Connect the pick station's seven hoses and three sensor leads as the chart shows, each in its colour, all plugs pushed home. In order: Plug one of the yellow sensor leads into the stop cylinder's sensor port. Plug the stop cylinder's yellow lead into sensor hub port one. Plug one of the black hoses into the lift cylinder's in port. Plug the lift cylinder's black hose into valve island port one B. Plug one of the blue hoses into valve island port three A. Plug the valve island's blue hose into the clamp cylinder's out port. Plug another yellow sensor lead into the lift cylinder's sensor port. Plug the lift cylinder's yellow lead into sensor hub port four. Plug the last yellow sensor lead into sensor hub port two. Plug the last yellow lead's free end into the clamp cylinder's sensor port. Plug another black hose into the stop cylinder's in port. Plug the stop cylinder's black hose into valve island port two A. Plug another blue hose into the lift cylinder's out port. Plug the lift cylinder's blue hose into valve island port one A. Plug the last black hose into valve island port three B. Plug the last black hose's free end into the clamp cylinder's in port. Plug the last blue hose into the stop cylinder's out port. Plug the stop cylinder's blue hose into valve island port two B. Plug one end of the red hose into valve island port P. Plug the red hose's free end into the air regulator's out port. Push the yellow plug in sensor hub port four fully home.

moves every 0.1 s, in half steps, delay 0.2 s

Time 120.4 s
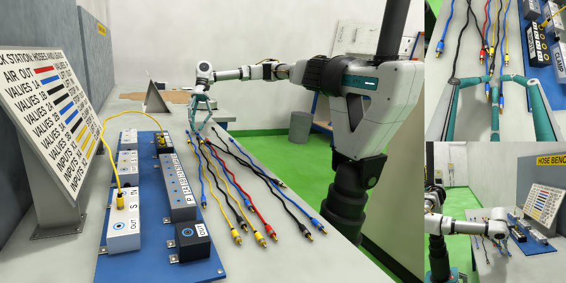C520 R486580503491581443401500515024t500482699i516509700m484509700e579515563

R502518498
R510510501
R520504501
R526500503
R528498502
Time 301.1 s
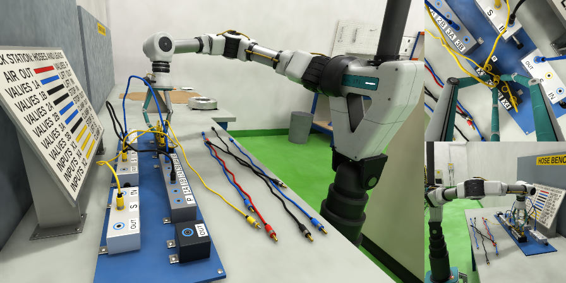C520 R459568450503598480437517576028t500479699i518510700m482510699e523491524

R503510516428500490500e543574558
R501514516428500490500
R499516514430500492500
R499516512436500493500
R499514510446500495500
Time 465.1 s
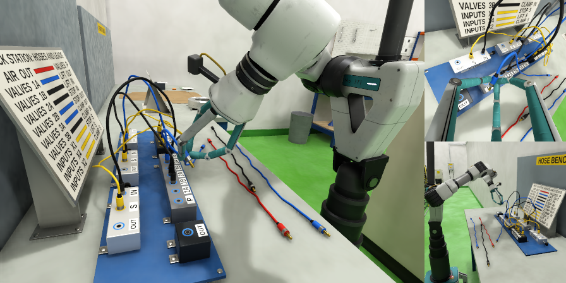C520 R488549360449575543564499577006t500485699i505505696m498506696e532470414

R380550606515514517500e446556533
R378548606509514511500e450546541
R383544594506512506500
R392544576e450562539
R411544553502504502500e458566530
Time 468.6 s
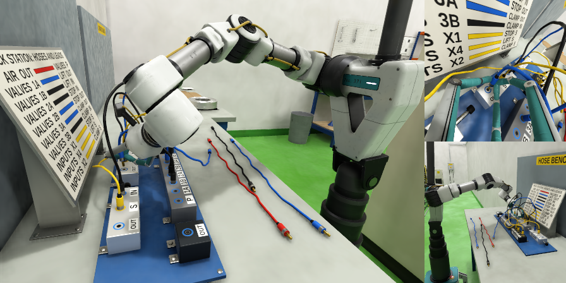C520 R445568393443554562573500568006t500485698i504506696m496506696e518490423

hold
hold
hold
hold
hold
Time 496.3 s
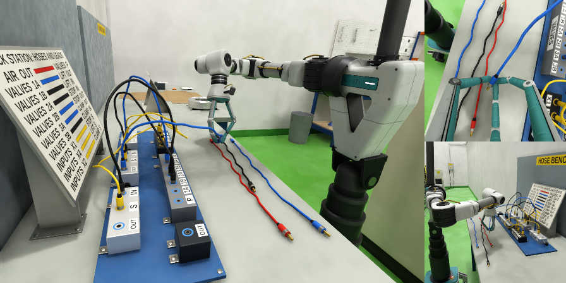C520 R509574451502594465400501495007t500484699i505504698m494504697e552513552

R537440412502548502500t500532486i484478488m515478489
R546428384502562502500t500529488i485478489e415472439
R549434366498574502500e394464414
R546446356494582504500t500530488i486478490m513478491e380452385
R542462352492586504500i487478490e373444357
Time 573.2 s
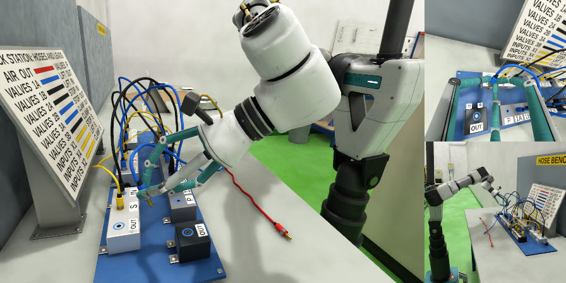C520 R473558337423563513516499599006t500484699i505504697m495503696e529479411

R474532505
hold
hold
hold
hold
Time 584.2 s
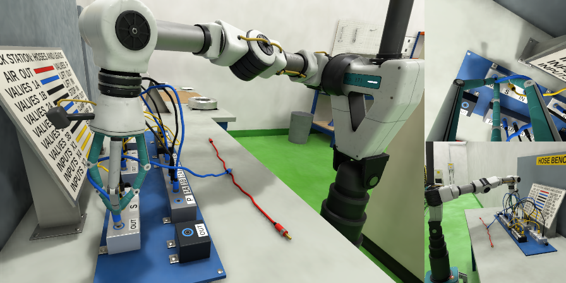C520 R462567337491600498477500597002t500493697i508506699m498505698e526500408

R504502500
R508502502
R512502503
R514504503e489490513
R512508503
R510514501
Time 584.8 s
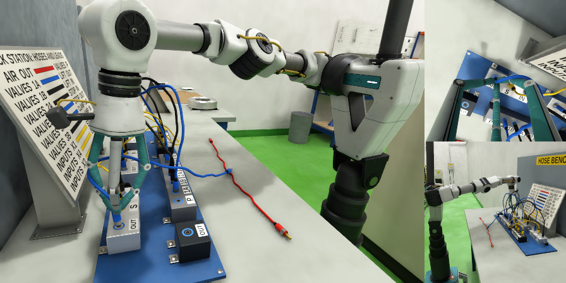C520 R462567337491600498477500597002t500493697i508506699m498505698e525499409

R508516500
R508520500
R508522500
R508526500
R506528500
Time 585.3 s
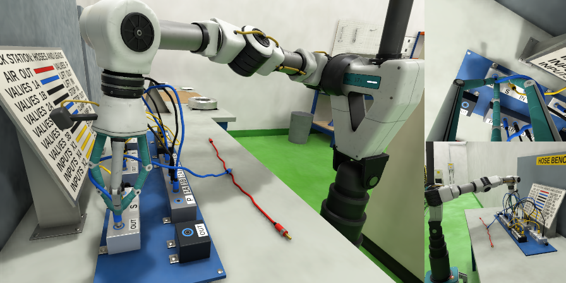C520 R463568337490599498477500597002t500493697i508506699m498505698e524498410

R506528500
hold
hold
R506510500t500535482i455472470m542471469
R506504500t500524488i466479480m530478480
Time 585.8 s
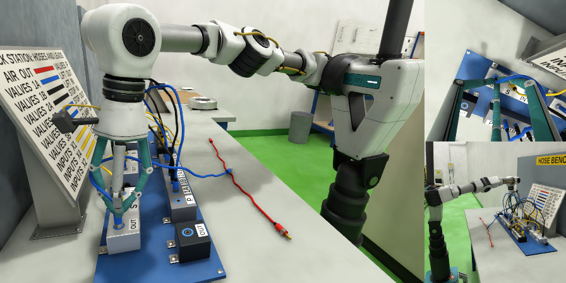C520 R463569337490599498477500597002t500493697i508506699m498506698e524498411

R506502500500500508500t500501498i491493494m503493495e484476529
R510502501497500520500t500485502i509504500m484505501e471450559
R514498501492500530500t500483503i513507501m480507502e466428576
R518496501490500534500t500484503i514508503m479509504e472432573
R522490501489512549500t500496501i511505502m493504501e491420556
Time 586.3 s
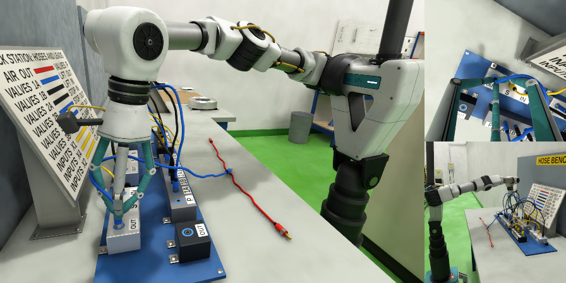C520 R463570338484599498477499597015t500484698i512507697m490506697e522495414

R530492500486528567500i507503501m500501500e523408515
R536496496489542586500t500502500m503499500e558418463
R538500492493552598500i502501501e577472406
R543494488495546586500i500500501e568516397
R545478484497532560500i496498500e540532430
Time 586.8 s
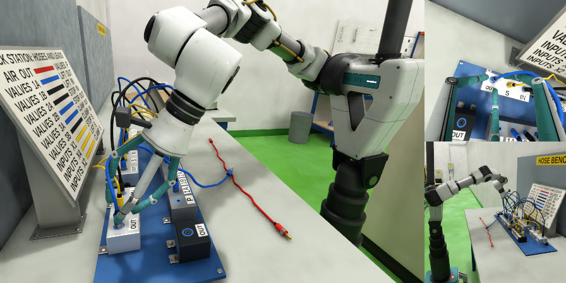C520 R465568338445583498493498600038t500476700i525514700m479512699e522477422

R555460489t500494500i501501499m494503500e516518471
R566446494t500489500i506504499m490506500e502504494
R580434494500502500500m492505500e506482502
R593422493499502490500
R599410491497500476500
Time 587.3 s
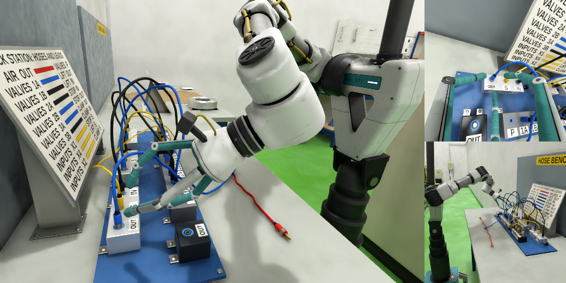C520 R473561336422561508511500599052t500467700i528516700m472516700e530478411

R605400492496500460500
R598408499496498454500t500506500i495497500m505497500
R591436515498492456500t500512500i490494500m510494500
R592466537500484458500t500513500i489494500m511494500
R605486556500476456500t500502500i499499500m501499500
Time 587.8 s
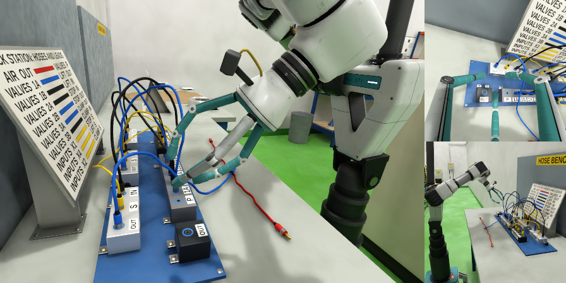C520 R493545334436576506510500599049t500469700i527516700m473515700e531469415

R612494576500466454500t500511497i486492496m514492496
R611500596503458452500t500504500i497498500m503498500
R594508617506448456500t500501500
R569518636510440462500t500512496i486492495m514492495
R548526647512434469500t500499500i500500501m499500500
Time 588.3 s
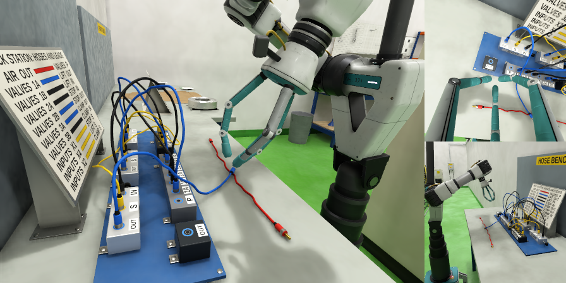C520 R516543346461592496489500599020t500483699i515508699m486508699e522466432

R538532652511430473500t500496502i504502502
R534536654513430475500
R532536652515428477500e470562651
R522542647519428479500e480562639
R506554641519428483500e489564632
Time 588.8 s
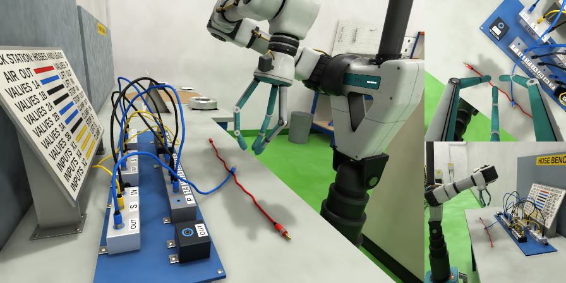C520 R527549375484598490446500584023t500482700i515509700m484509699e510475463

R485568631519430487500
R463582620517434489500
R452590604512442493500
R454590582510454495500
R461580556508468496500
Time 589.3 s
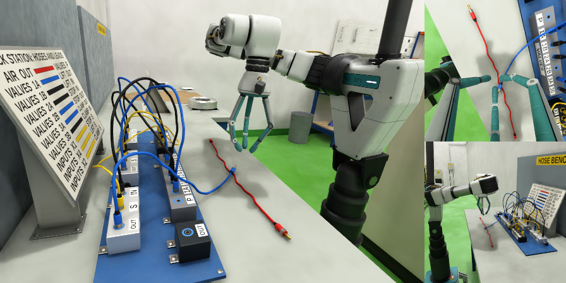C520 R526562403497600496413499549023t500482700i516509700m484509699e508488490

R474564533506480498500
R483544515
R492524506
R498510502500498502500
hold
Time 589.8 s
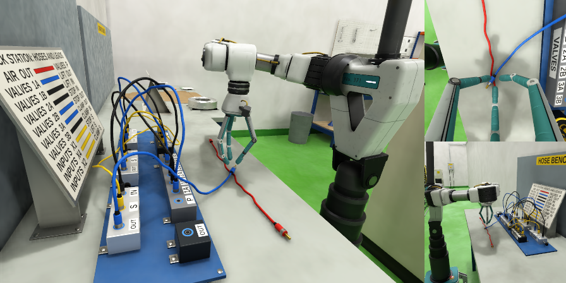C520 R519576413500600500405500532023t500482700i516509700m484509699e510499501

hold
hold
R504502502504504498500
R508506508508506496500
R509510511510508497500
R509512513512508497500
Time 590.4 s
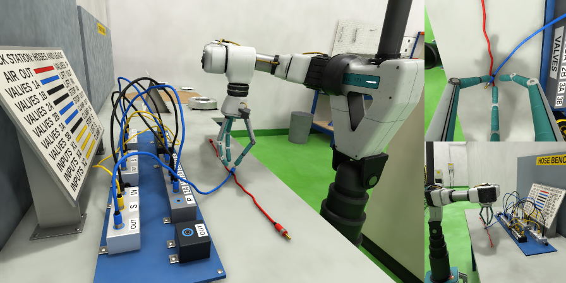C520 R519577414500600500405499531023t500482700i516509700m484509699e510500501

R509512511510508497500
R508510508510506497500e498496496
Re498498496
R504500502
hold
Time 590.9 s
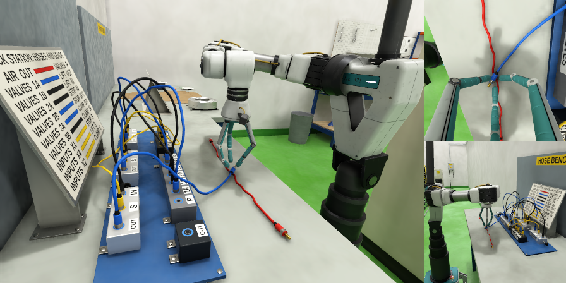C520 R521580417503600507407500536023t500482700i516509700m484509699e509500499

R502498500500502500500
hold
hold
hold
R504508498t500498500i502501500m498501501
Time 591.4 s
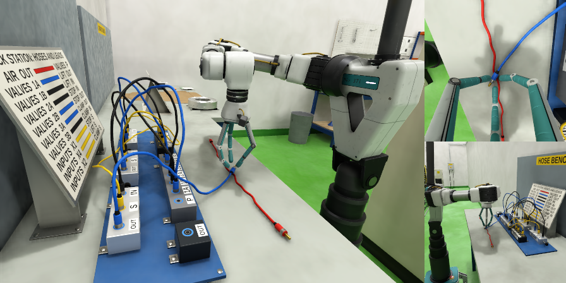C520 R521580417503600509407500538023t500482700i516509700m484509699e509500498

R506516500502502498500
R506524500m499501500
R504524498
R504520498
R502514498
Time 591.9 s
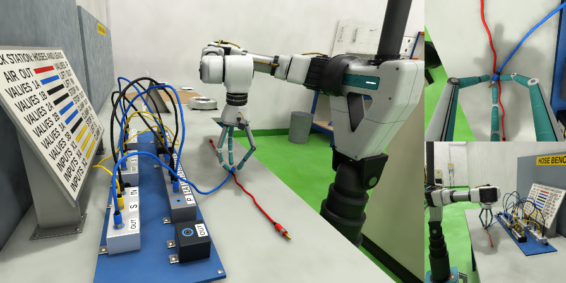C520 R521583417504599510408500538027t500480700i517510700m483510700e508501498

R502508498
hold
hold
hold
hold
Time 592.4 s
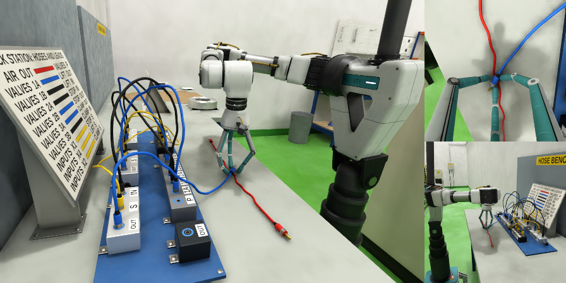C520 R521585417504599510408500539027t500480700i517510700m483510699e508503497

Rt500505500i495498500m504498500
Rt500506500i495497500
Rt500506500i495497500m504498500
Rt500501500i499499500m504497500
Rt500504499i496497498m503498499
Rt500510496i488492495m509494496
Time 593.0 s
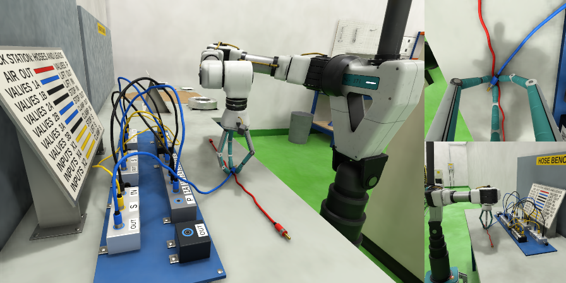C520 R521585417504599510408500539019t500484700i514508700m486509700e508503497

Rt500517494i481488492m515490493
Rt500519493i480486491m516489493
R502498498504500498500i484485492m511490495
R500500494516500495500t500514495i498489498m503492498
R499500490529500490500t500512496i499488498m501494499
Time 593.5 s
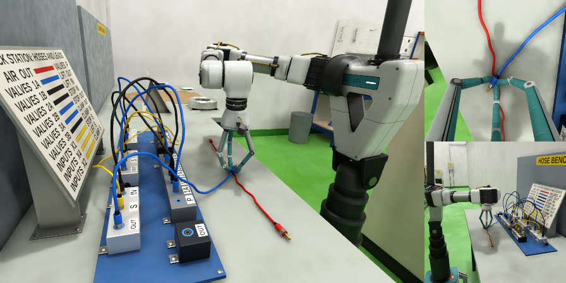C520 R521585417504599510408500539007t500486699i504507697m495506697e508503497

R499500488537500486500t500514495i499488498
R499500486541500484500
R499500488543500484500e487498399
R499502488543500484500t500514495i499490497m501493498e493486398
R499502488543500484500e498482394
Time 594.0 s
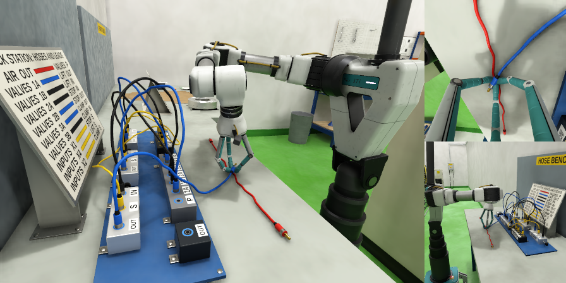C520 R521586417513595529408500539006t500487699i505505698m494505697e505503485

R499502488543498482500t500513496i500489498m500492499e504476392
R499504490543498482500e508482390
R499500490537500486500e511482404
R500492494525500491500i501490499m500491498e510482434
R502478498508500498500e507470476
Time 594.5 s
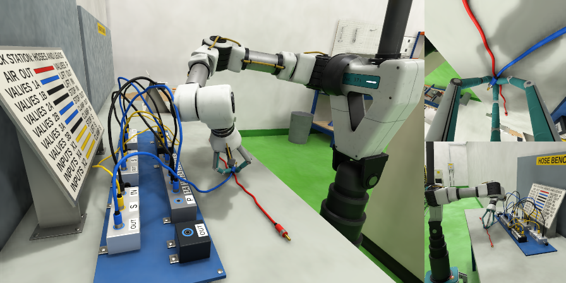C520 R521585417524580556408501538008t500485699i505505697m493505698e504500463

R504458502490500505500
R506442504477500511500
R506436506469500512500
R506444506469500512500
R504462504
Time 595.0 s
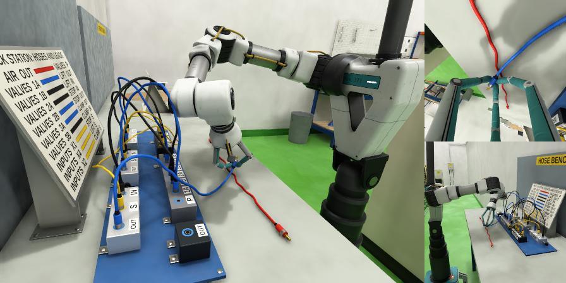C520 R521580417524578557408500538009t500484700i506505698m493505697e506492459

hold
hold
hold
Rm499491499
hold
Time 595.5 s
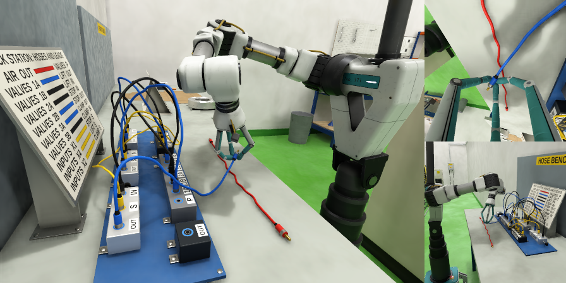C520 R521574417519587546408500538009t500484700i506505698m494505697e506487469

R502492498496502502500t500523491i496486496m503488497
R500474498486508505500t500526489i492483494m508484495
R498448498473516513500t500527488m508484494
R498420498457526522500t500524490i493482494m507484494e524452617
R498400498446534529500t500523491m507483494e538442644
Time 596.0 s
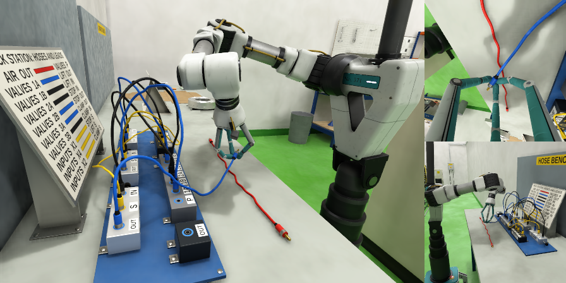C520 R521572416519588543409500540007t500485699i505505698m494505697e507486470

R496392498440540535500t500526490i489480492m509481493
R492398496440542539500t500530487i487478490m512480491
R480412493444542543500t500531487i485477489m514479490
R468430490447544545500i487477490m512479491
R461444488451544547500t500524491i496483495m503484496
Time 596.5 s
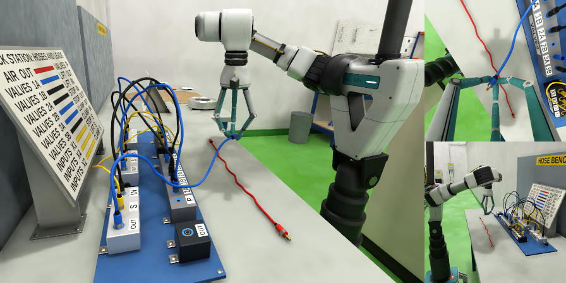C520 R518554414503600504421500561006t500484699i505504697m495504697e514476496

R451460485453546552500
R443480481455542556500e533488552
R433504476457538560500i495482494m505484495
R421532472459532564500i496483495m504484496
R412560467460528566500t500526490i493481494m507483495
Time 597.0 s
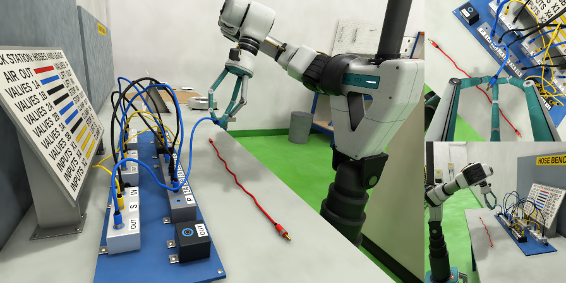C520 R506545410465591477444499583007t500484699i505504698m494504697e523472513

R402580461464522566500t500529488i490479492m510481493
R402590455467516562500t500532487i487477490m513479491
R410586457475508549500t500532486e443580437
R426576462482504535500i488477490m512478491
R443560473491502522500i489477490m511478491
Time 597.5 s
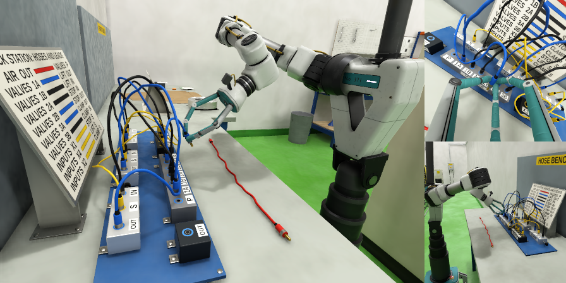C520 R484557402427560467459500591006t500484699i505504697m494504697e518477507

R461544484495500514500
R476526491t500528489i494481494m506482494
Rt500525491i497484496m504485496
hold
hold
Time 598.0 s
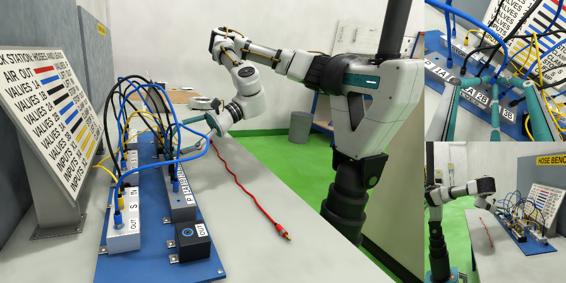C520 R474566398419547464460500591007t500484699i505504697m494504697e511489499

Ri496483495
hold
hold
hold
hold
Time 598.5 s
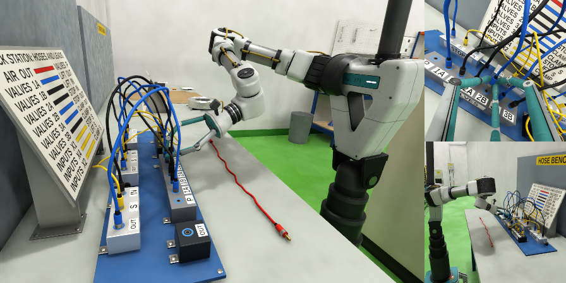C520 R473567398419547464460500591007t500484699i505504698m494504697e511489499

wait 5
R502502498502500498500
R502504498
R500506498504500496500
R502506498
R502504498
R502502498502500498500
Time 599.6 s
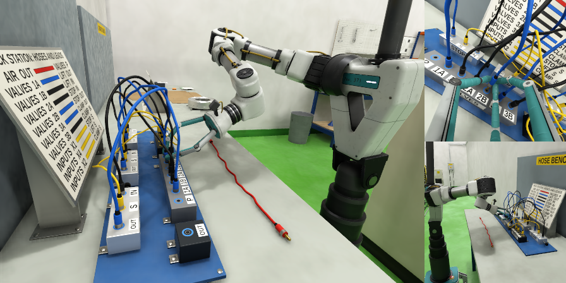C520 R473568398420548465460500591007t500484699i505504698m494504697e511489499

R502500498
hold
hold
hold
hold
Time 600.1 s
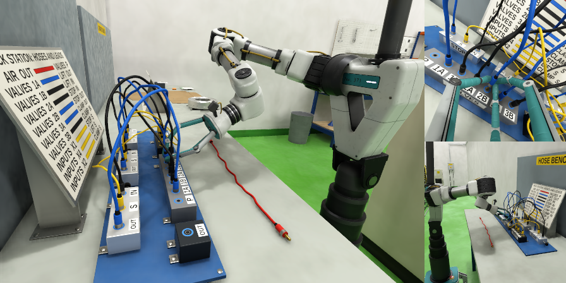C520 R473569398420550466460499591007t500484699i505504698m494504697e511489499

R500500498500502498500
R498502498
R498504498
R498504498
R498504498
hold
R502502498
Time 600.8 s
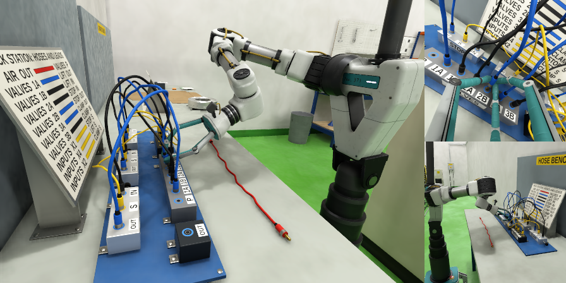C520 R472570398421551466460499592007t500484699i505504698m494504697e510490498

R504502500
R506504500
hold
hold
hold
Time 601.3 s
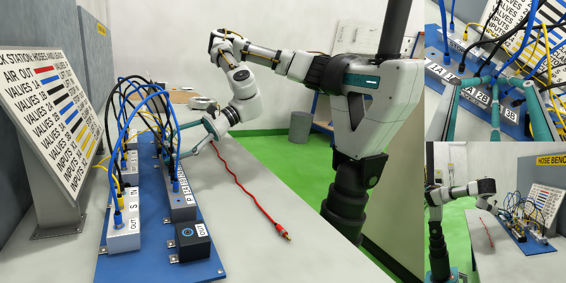C520 R472570398421551466460499592007t500484699i505504698m494504697e510490498

Rt500528489i493481494m508482494
Rt500530488i490479492m511480492
Rt500533486i488477490m513478490
hold
R506500500t500530488i493479493m508480493
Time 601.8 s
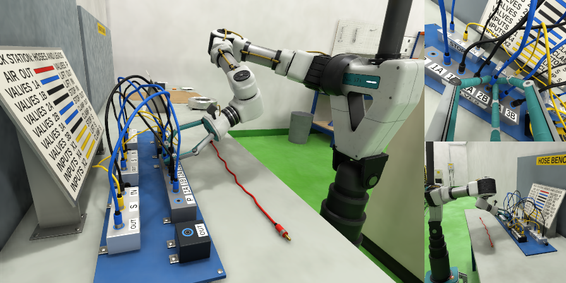C520 R472570398421550466460499592007t500484699i505504698m495504697e510491498

R510500503t500528489i494481494m506482494
R514500503t500526490i495483495m505484495
R514502505t500525490i496484495m504485495
R514504503t500524491m503485496
R510506503i497485496m503486496
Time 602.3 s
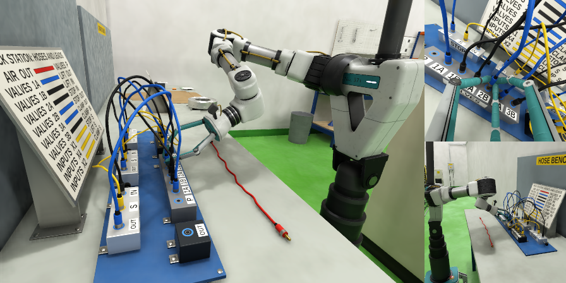C520 R473570398421550466460499592007t500484699i505504698m495504697e510491498

Rt500523491
Ri497486496m502486496
R506504500
hold
hold
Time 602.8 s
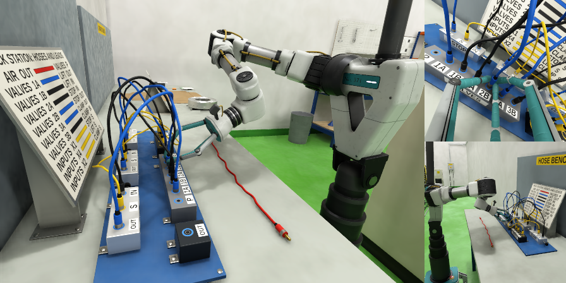C520 R474571399420550466460499592007t500484699i506504697m494504697e510491498

R506504500502500494500t500536484i486480491m512480491
R506506502505500490500t500543479i477475485m521475485e503488510
R506506502505500488500t500540481i477474484
R506508502507500488500t500537483m520474485
R504510502507500488500i479473485m519473485
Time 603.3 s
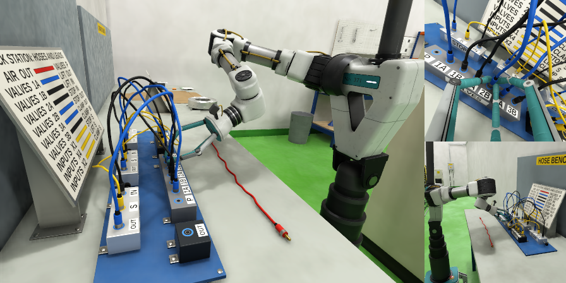C520 R474571399422552466460500592006t500485698i505504697m496505697e510491498

R504510502507500488500
R506506502505500490500
Ri480474486m517473486
hold
Ri481473486m516473486
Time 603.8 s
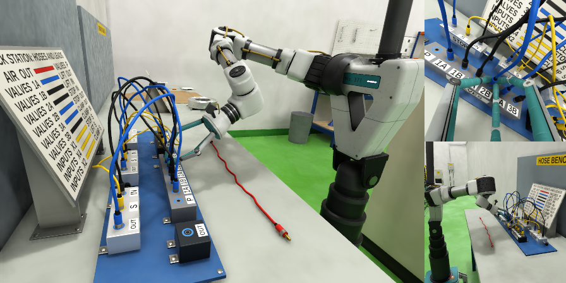C520 R474572399425558468460500592006t500485698i505504697m496504697e511488499

hold
Ri482473486m515472486
R506504502t500520492i489488494m510489494
R506500502t500501500i499500500m500500501
R504492500507500490500t500499500i501500500m499501500
R500478496513500475500t500499500i501500500m498500500
R495464490520500457500
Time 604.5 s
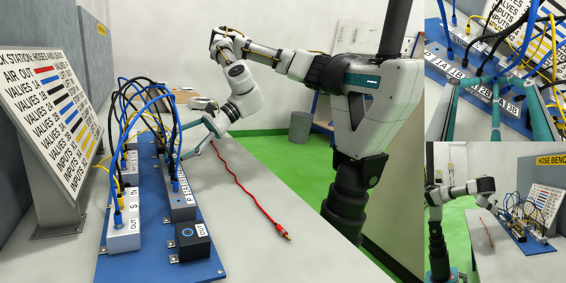C520 R475572399426559468460500592009t500483699i507505698m496505697e511488499

R491454483527500439500
R487456481530500426500
R485464479532500420500i500499499
R485474479530498420500t500502499
R487484481528498427500t500501500
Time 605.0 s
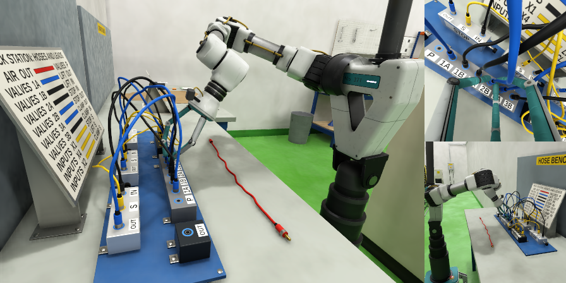C520 R474568399451585481461498592011t500482698i507505698m493506697e513480498

R491492485523498437500t500501500m501500499
R495496490521498449500t500502500m501499499
R496496492514498465500t500504500e487518445
Re494508468
R502498498504500492500t500502500
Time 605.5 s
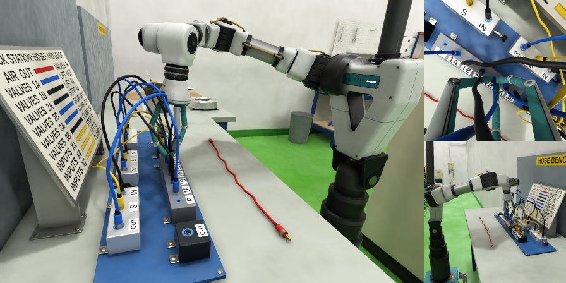C520 R474567397494600497460500592009t500484698i507504697m494506697e509483484

Rm501498500
hold
Rm501498500
hold
R504500498
R506500498t500499501i503501502m495500502
Rt500501501i501500502m494501502
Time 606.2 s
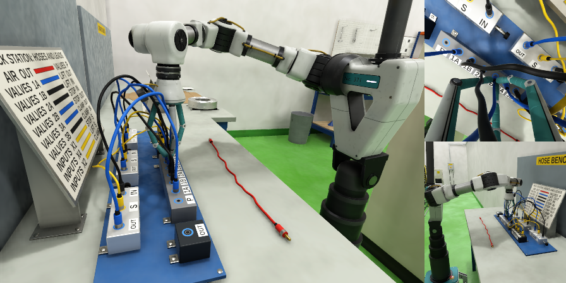C520 R474567397500600500460500592007t500487698i507504697m494506697e508484479

Rt500502501i500500502
Rt500503501i501501501
R502500498t500504500
Rt500505500i502501500
Rt500505500
